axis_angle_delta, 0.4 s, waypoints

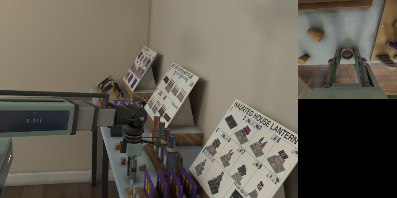R 557 249 818, 0 0 -100, 0 -100 0, 37. Base. Camera 315 -989 1429, 22 94 -25, 98 -21 5

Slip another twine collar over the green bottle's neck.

position: 6.3 7.0 11.7; gripper: 3.3
base: 0.0 0.0 0.0
